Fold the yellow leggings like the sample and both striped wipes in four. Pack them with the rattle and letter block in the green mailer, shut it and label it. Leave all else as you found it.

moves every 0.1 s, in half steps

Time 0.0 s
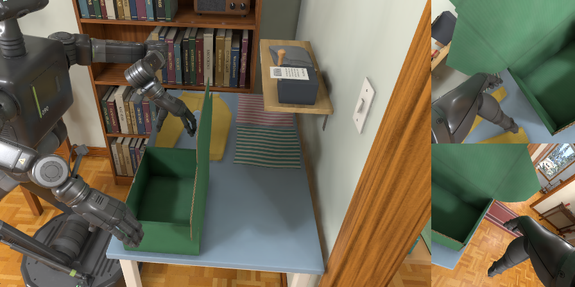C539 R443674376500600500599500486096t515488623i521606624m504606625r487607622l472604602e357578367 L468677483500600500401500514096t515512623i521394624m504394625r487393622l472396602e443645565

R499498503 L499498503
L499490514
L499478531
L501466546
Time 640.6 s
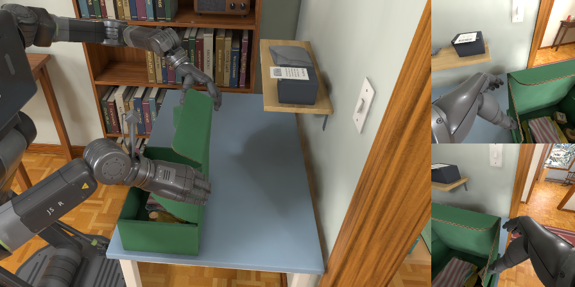C539 R483646390509585552599497487092t515492624i521600625m504600626r487600622l472599605e392624322 L489646472501584447400502502092t515507624i521400626m504400625r487400622l473402606e408620554

R501496513501486502500 L499496487498516501500
R502494515503486501500t501501500i500501500m500501500r500502500l500502499 L499494487498514501500t501500500i500499500m500499500r500499500l499497498
R502494515502484499500t501500500 L498494485498514501500t501501500
R502492515502484499500t501499500i500501500 L498494485500516500500m500499500r500499500e513492490
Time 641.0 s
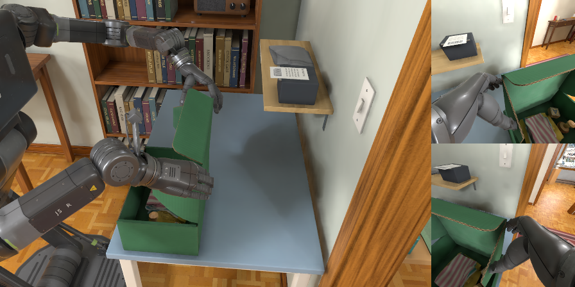C539 R484646393503584554600498497093t515493624i521601625m504601626r487602622l472600605e394624323 L489646470496584446401502511093t514506624i521399626m504399625r487399622l473402606e410620553

R501494513501484502500l500501499 L498494485500516500500t502501500
R499496514501486502500t501501501i500498500m500499500r500499499l500499500 L498494488498516501500t502499501i500502500m500501500r500501499l499498499
R495498512501490497500t501506502i500497501r500494499l500497502 L492496491499510498500t501498501i499500500m501500500r500500499
R490498510500496496500t501512502i500495501m500498500 L489498493500504496500t501492502i500502501m500501500r500505500l500501500
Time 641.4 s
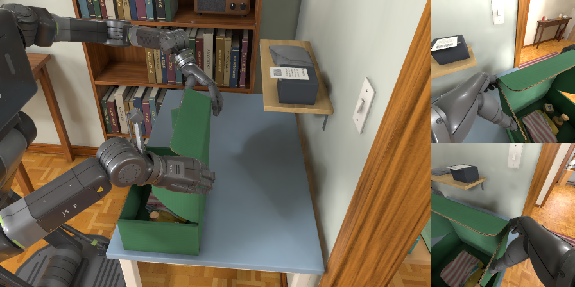C539 R484646395498584554600498506091t514494625i521600626m504600626r487598621l473597606e396624324 L489645467490584446402502521093t514507624i521399625m504399625r487399621l472403606e412619551

R485498506500500493500t501518502i500493502m500497500 L484500496499498494500t501486502i500505501m500503500
R483500507500502491500t501518501i500492501m500497500 L484500496498498492500t502480502i500509502m500505500
R485500506500502491500i500494501m500497500l500499500 L485500497498498492500t502484501
R485500506500502491500t502509500i500495500m500497500r500498501l500498501 L486500496500498491500t502488500i500505500m500503500r500502500l499497499
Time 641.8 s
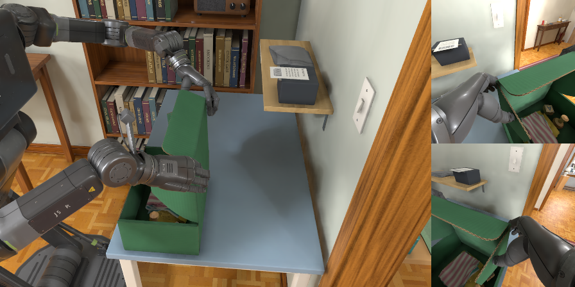C539 R481646396503584554600493506069t513511626i520592627m504596626r487596621l473596606e394625323 L486646467495584445402507520070t514490626i521407627m504404625r487404622l473407608e410620553

R484502504500502491500t502507500i500496500m500496500r500497500l500498501 L483504498500498491500t502492499i500505500m500503500l499498499
R480506505500500491500t502507499i500496500r500497500l500498501 L479506500499500489500t502493499i500504500m500503500r500503500l499500500
R477508504500500491500m500497500r500497500l500497501 L478508501499500489500i500504499m500504500r500504500l500503501
R475510505500500491500t502502499i501498499r500497500l500497501 L478510501499500489500t501498499m500504500r500506500l500504502
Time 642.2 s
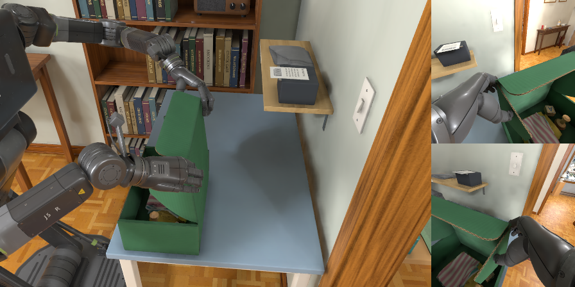C539 R478647397508584554599487505061t514515625i520589627m504592626r487592621l473593608e390626321 L483647467501583445403514520061t514485625i520411627m504408625r487408622l472407608e406621556

R477512504501500490500i501496499m500496500r500494500l500495502 L478510501500500491500t501500499m500504500r500507500l500506502
R479512503500500488500t502500499m500496500r500493500l500495501 L478510501498500492500i500503499m500504500r500507500l500506501
R478512501499500489500t501497500i500499500m500498500r500497500l500497500 L478510501498500492500t501503500i500501500m500502500r500502500l500502500
R478512501500500491500t501491500i500503500m500502500r500504500l500504499 L479512503497500490500t501509500i500497500m500497500r500495500l500495499
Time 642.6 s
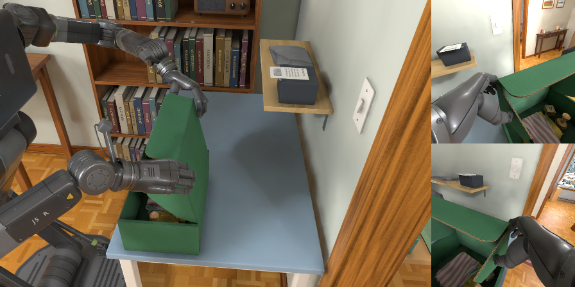C539 R475649397514583554598480505060t514513625i521587626m504589626r487586621l473587609e385628319 L480649467505583444404519520060t514487624i521412626m504412625r487415622l473413609e402623558

R478512501500500491500t501487500i500506500m500505500r500508500l500507498 L480512502499500489500t501513500i500494500m500494500r500491500l500494499
R479510503501498490500t501493499i500500499m500500499r500502500l501500500 L479512500499500489500t501506500i500500499m499500500r500498500l501501501
R480510502501498490500t502492499i500503499m500502499r500504500l500502499 L479510500500500491500t502508500i500498500m500497500r500496500l500497499
R480512502500500491500t502493500m500502500 L480512502498500492500t502506500m500498500
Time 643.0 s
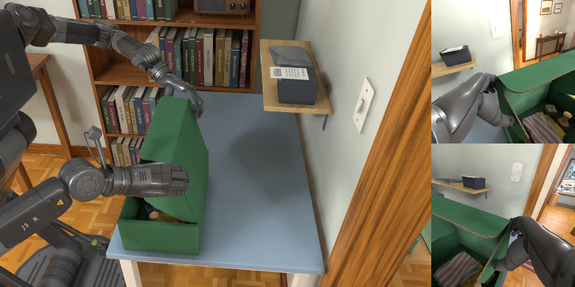C539 R471652397519581555596473506076t514501624i521593625m504592625r487593622l473590609e380629317 L476652467511582443406527520077t514499625i521407625m504408625r487407622l473408608e398625560

R480514502500500491500i500503500 L480512502498502492500t502506499i500498500
R480514502500500491500t502497500 L480512502500502491500
R488508502t502499500 L487506501499500494500t501498500m500501500r500504500l500502501
R494502501501500497500t501503501i500496501m500499500r500496500l499500500 Lt501492502i500504501m500502500r500506500l500504502
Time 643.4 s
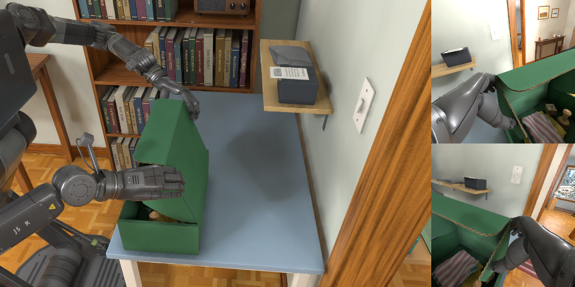C539 R468654397523581554595469506083t514497624i521596625m504594625r487594622l473592608e376631317 L473654467515581443407531520082t514502624i521405625m504406625r487406622l472406607e394626562

Rt501510501i500493501m500497500r500494500l500498501 L497500499
Rt501516501i500490501m500496500 Lt501494501m500502500r500503500l500503501
Rt501517501i500490501m500496500 Lt501495500i500504500m500502500
Rt501513500i500490500m500495500r500498500l500499500 Lt501492500i500505500m500503500
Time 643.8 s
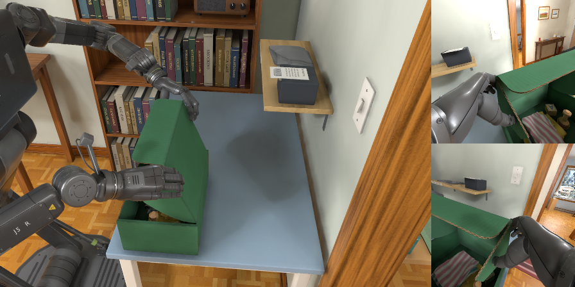C539 R469654397523580555595468506064t514511625i521590626m504590625r487589621l473590609e376631317 L473654467515580442407531520073t514496625i521408626m504408625r487412622l472410609e394626562

Rt502510500i500490500m500495500r500496500l500496500
Rt502508499i499490500m500495500r500495500l500495500 Lt502493500i500505500m500503500r500502500l500501500
Rt502508498i499490499m500494499r500493500l500494500 Li500505500m500503500r500503500l500503500
Rt502508498i499489499m500493499r500492500l500494500 Lt502495500i500505500m500504500r500503500l500503500
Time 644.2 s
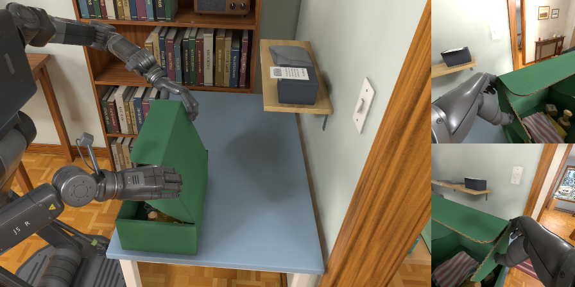C539 R469654397523580555595468506051t514518624i521584625m504583625r487582622l473583609e376631317 L473654467515580442407531520064t514491625i521411626m504411625r487414622l472413609e394626562

Rt502508498i500488499m500492499r500492500l500493500 Lt502495500i500505500m500504500r500503500l500503500
Rt502508499i500488499m500493500r500493500l500493500 Lt501494500i500506500m500504500r500504500l500503500
Rt502508499i500489499m500493500r500494500l500494500 Lt501494499m500504499l500503500
Rt502508499i499490499m500494500r500495500l500496500 Lt502494499i499506500m500504499r500504500l500503500
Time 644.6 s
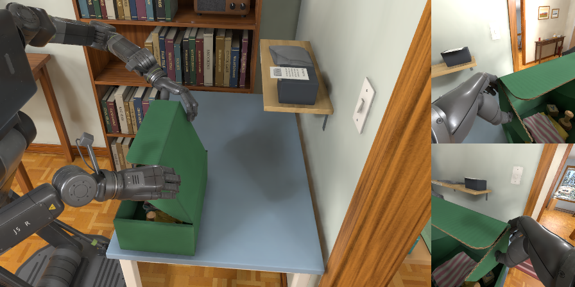C539 R469654397523580555595468506040t514522623i521577625m504577625r487574622l473575609e376631317 L473654467515580442407531520057t513487625i521415626m504415625r487418622l472416609e394626562

R496500500t501506499i499491499r500496500l500496500 Lt502494500m500504500r500504500l500503500
R493504500498498497500t501503500m500496500r500497500l500497500 L494502501500500496500t502499500i500502500m500501500r500499500l500499500
R487510498497494495500t501500501i500495500m500498500r500498500 L488508500498500492500t501508500i500495500m500494500r500491500l500493500
R484514500498494492500t502498501i500496500l500499500 L484512500498500492500t501514500i500490500m500489500r500486500l500487498
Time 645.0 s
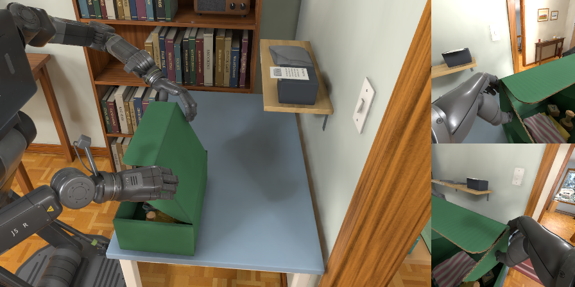C539 R467655397524581554594466509037t514522624i521574625m504574625r487569622l473571609e375631316 L472655468517579442408534520060t513489624i521414626m504414625r487414622l472413609e392627562

R484516500500498491500t501498500i500498500 L484514500498500492500t501514500i500490500
R485516502500500491500t501498500 L486514499500500491500t502511500
R485516502500498491500t501498500 L486514499500502491500t503506499
R486516503500498491500i500499500m500501500 L487514501498502492500
